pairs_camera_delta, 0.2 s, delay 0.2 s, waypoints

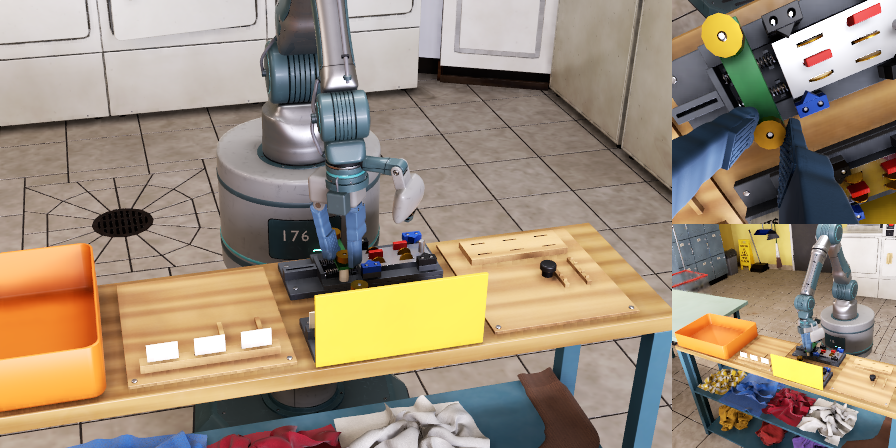R 25 54 1672, 6 88 47, 91 15 -40, 25. Base. Camera 1725, 0 -87 -48

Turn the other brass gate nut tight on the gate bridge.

position x=-8 y=+3 z=-5 rotation rx=-0.6 ry=+45.7 rz=+25.3 grip=-25 | base forward=+0 left=+1 turn_left=+0.0
